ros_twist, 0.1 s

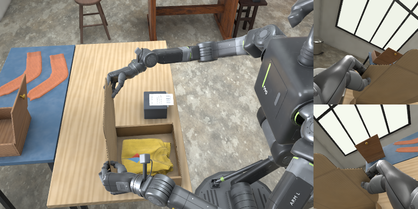R 638 -176 243, 28 86 -43, 95 -30 1, 0, tips 15 39 125, 22 52 125, 3 54 125, -13 56 122, -27 51 109. L 632 156 244, 30 -85 -43, -94 -33 0, 0, tips 15 -38 124, 20 -51 125, 5 -52 125, -13 -54 122, -28 -49 109. Base. Camera 509 689 1088, -4 -69 -73, -100 7 0

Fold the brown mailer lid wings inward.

right_twist: {linear: {x: -0.030, y: 0.011, z: -0.003}, angular: {x: 0.03, y: -0.01, z: -0.59}}
right_gripper: {position: 0.000}
right_thumb: {thumb_x: 0.000, thumb_y: 0.000, thumb_z: 0.000}
right_index: {index_x: 0.000, index_y: 0.000, index_z: 0.000}
right_middle: {middle_x: 0.000, middle_y: 0.000, middle_z: 0.000}
right_ring: {ring_x: 0.000, ring_y: 0.000, ring_z: 0.000}
right_little: {little_x: 0.000, little_y: 0.000, little_z: 0.000}
left_twist: {linear: {x: -0.026, y: -0.009, z: -0.001}, angular: {x: 0.03, y: -0.01, z: 0.61}}
left_gripper: {position: 0.000}
left_thumb: {thumb_x: 0.000, thumb_y: 0.000, thumb_z: 0.000}
left_index: {index_x: 0.000, index_y: 0.000, index_z: 0.000}
left_middle: {middle_x: 0.000, middle_y: 0.000, middle_z: 0.000}
left_ring: {ring_x: 0.000, ring_y: 0.000, ring_z: 0.000}
left_little: {little_x: 0.000, little_y: 0.000, little_z: 0.000}
cmd_vel: {linear: {x: 0.000, y: 0.000}, angular: {z: 0.00}}
